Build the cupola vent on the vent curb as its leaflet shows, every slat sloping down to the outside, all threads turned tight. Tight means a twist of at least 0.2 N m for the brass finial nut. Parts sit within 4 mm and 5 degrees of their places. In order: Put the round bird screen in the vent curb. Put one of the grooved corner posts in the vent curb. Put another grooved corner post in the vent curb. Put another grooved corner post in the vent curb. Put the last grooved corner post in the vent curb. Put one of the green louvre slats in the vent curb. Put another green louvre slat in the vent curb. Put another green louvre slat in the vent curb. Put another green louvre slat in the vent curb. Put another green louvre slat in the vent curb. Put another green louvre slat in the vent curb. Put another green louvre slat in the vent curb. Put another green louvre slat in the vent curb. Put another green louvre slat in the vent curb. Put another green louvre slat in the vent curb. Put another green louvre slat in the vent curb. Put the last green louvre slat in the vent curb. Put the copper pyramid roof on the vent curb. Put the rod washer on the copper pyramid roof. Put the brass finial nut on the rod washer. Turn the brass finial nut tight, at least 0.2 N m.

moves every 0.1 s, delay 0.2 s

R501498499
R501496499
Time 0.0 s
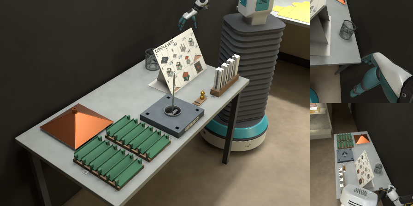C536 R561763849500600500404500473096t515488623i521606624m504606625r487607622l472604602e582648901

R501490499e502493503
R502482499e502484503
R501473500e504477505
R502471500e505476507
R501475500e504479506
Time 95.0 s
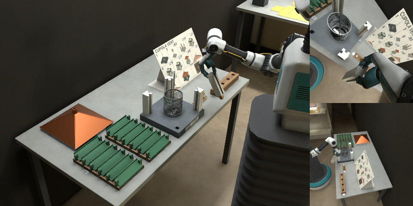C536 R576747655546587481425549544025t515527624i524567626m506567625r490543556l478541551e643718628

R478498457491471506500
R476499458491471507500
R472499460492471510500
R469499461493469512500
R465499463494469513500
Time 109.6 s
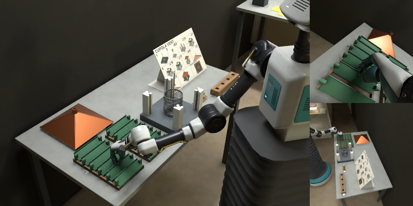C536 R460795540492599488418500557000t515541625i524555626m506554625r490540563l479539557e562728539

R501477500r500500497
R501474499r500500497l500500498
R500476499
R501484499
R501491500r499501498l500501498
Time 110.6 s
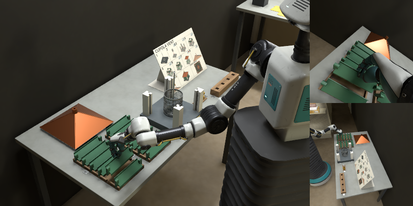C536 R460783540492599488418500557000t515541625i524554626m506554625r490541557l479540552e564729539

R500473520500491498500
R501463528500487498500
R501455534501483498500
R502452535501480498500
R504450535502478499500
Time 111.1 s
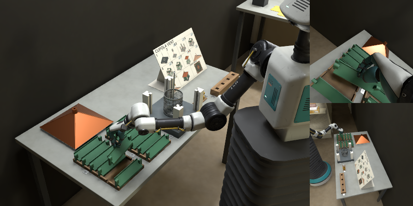C536 R460772549496599488410502544000t515541625i524554625m506554625r490542556l478541551e564730545

R506450534502476500500
R506453532503476501500
R506456529504477501500
R505467521503483501500
R504477514502488501500
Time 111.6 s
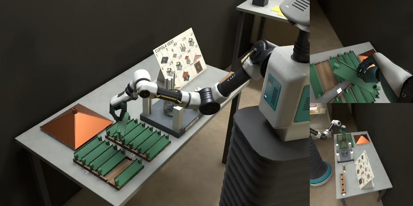C536 R462746569501600493400501501000t515541625i524554625m506554625r490542556l478541551e561725572

R503489506
R501494501500498500500
hold
hold
hold
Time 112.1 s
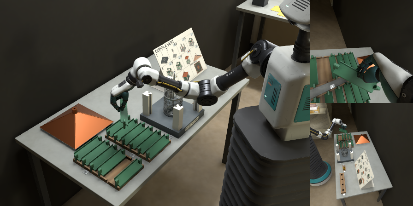C536 R463740572501600495401500490000t515541625i524554625m506554625r490542556l478541551e560722578

hold
hold
R501498500
hold
R501498500
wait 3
B499498497
B498491487
B495482472
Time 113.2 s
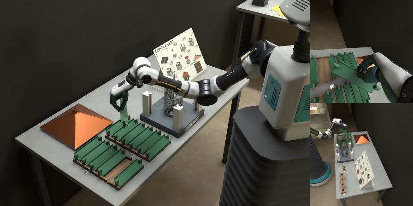C536 R463741573501600495401500490000t515541625i524554625m506554625r490542556l478541551e560722579

B492474458
B489468448
B488463441
B488461439
B488462440
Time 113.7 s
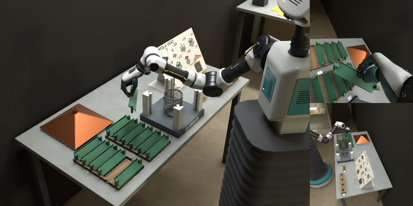C536 R477741613500600495400500506000t515541625i524554625m506554625r490542556l478541551e575722603

B488466445
B491472454
B494480466
R500497496501500500500 B496489482
hold
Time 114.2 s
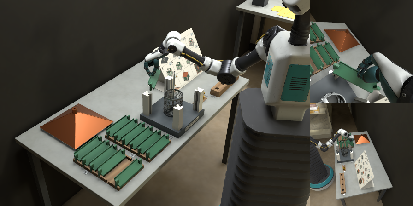C536 R500741653499600495403500523000t515541625i524554625m506554625r490542556l478541551e592722624

R499498497
hold
hold
hold
hold
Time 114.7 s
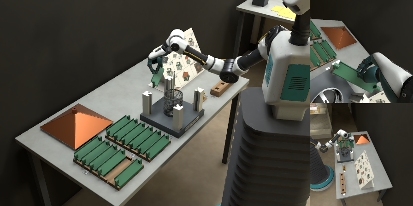C536 R502740656499600495403500525000t515541625i524554625m506554625r490542556l478541551e596722628

hold
hold
hold
R504496502501496500500
R510495508502490499500
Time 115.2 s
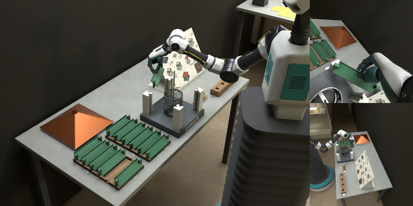C536 R502741657499600495403500525000t515541625i524554625m506554625r490542556l478541551e596722628

R518495516504482498500
R524495521505476498500
R530495521505471498500
R534497516504468498500
R536500506501467497500
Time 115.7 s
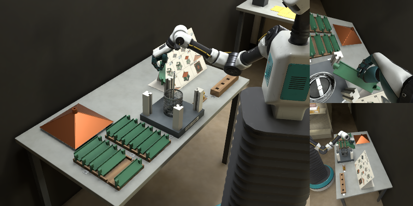C536 R512739665502600502400502492000t515541625i524554625m506554625r490542556l478541551e605716641

R538502496499467497500
R539502487496467497500
R539503483495468497500
R535505483494471497500
R530508485494476497500
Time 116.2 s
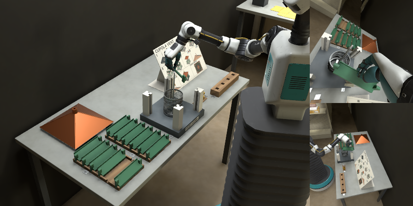C536 R531741663505600503422505438000t515541625i524554625m506554625r490542556l478541551e620705655

R520512489496485498500
R511515493498491499500
R505513496
R502508498499499499500
R500504499
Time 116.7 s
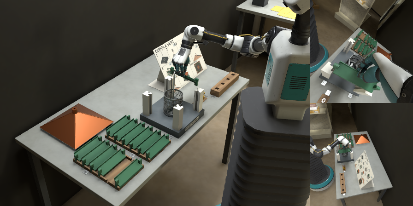C536 R540747659507600499440503420000t515541625i524554625m506554625r490542556l478541551e624703657

R500501499
hold
hold
hold
R500500499501501501500
R500502500502501501500
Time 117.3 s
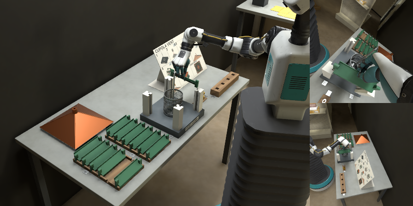C536 R540749659508600498440503420000t515541625i524554625m506554625r490542556l478541551e623705656

R501504500
R501506499
R502506497
R503504496
R502502497499500499500
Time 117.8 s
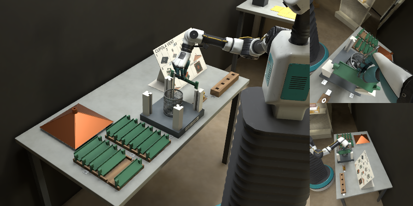C536 R540752659507600499440504420000t515541625i524554625m506554625r490542556l478541551e624706655

R500502500498500497500
R498503501498500497500
R497504501498500496500
R498502500498500497500
R499500499
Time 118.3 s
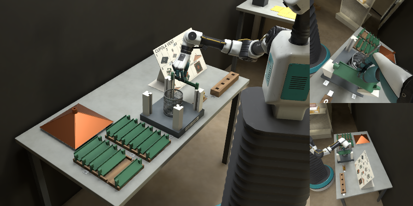C536 R540754659511599496440504420000t515541625i524554625m506554625r490542556l478541551e621709653

R500499499
hold
hold
R500503499
R500509499499500501500
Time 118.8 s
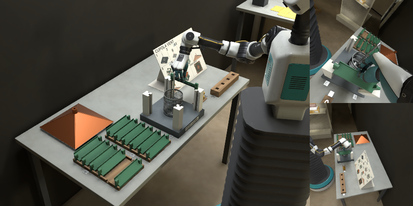C536 R540755659512599495440504420000t515541625i524554625m506554625r490542556l478541551e619710652

R500515499496500503500
R501519500493501506500
R502522501491501508500
R503523501490500508500
R502523500490500507500
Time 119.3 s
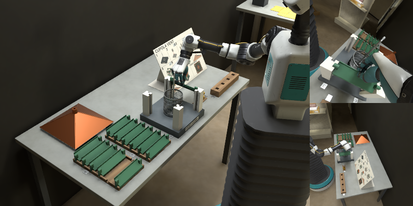C536 R540764659505599486439492421000t515541625i524554625m506554625r490542556l478541551e620711651

R501524500492500506500
R500526499496500504500
R500527498
R500527498
R500525498
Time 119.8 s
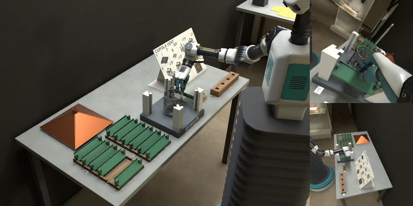C536 R540776660497597476441478422000t515541625i524554626m506554625r490542556l478541551e616714648

R500517498
R500509497
R500503497
hold
R500499498
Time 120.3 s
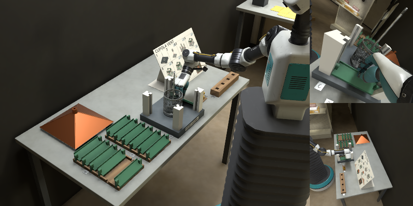C536 R540786660496597475441478423000t515541625i524554626m506554625r490542556l478541551e609716643

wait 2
Rt501510497i498494498m500496498
R501499498t500503499i499498499m500499499
R501499499t500499500i500501500m500501500
R502498500t500496500i500503500m500503500
R502495501t500494500i500505500m500505500
R503490501t500490499i500508499m500508499r500500503l500500503
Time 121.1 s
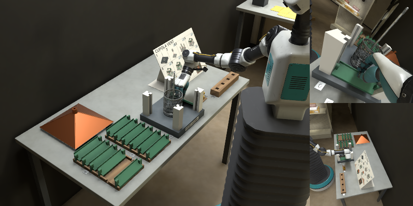C536 R540786660496597475441478422002t515540625i524556626m506556626r490542556l478541551e609716643

R502481501t500493499i500505499m500508499r500499504l500499503
R502474499t500496500i500501500m500507500r500498507l501498506
R501467499l500499504
R501464498501500499500t500501500m501502500r500500504l500500503
R500459498503500497500t500501500m501500500r500500502l500500502
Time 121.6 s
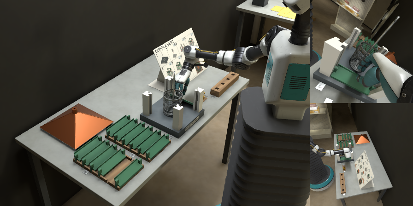C536 R541777661497597476441479422018t515531624i523562626m506565625r490541563l479539556e615714647

R499458498505501496500m500497500r500500502
R496462500507505494500m500496500
R492468502508511492500l500500501
R486480506508519491500m500498500r500500501
R481490509508526492500
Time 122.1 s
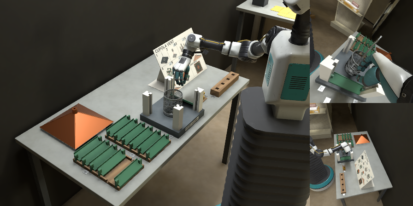C536 R539758662504599485434492425015t515532624i523561626m506562625r490541565l478539558e622708654

R478496510507531493500l501500501
R477498510507533495500
R478498510506533497500
R479498508506533499500
R478497506506534500500
